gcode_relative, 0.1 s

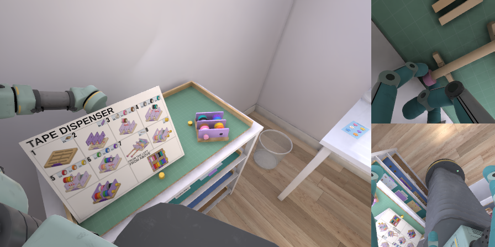R 333 -331 485, 0 0 -100, -99 11 0, 142, tips 0 -82 147, 71 41 147, -71 41 147. L 414 489 37, 0 0 -100, 50 87 0, 26, tips 0 -29 102, 16 -8 147, -16 -7 148. Base. Head 22 46. Camera 100 31 634, 65 26 -72, 37 -93 0

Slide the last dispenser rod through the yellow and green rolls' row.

T2 G91 G1 X-0.1 Y0.2 Z17.4 A0.0 B0.1 C-0.3 S11.9
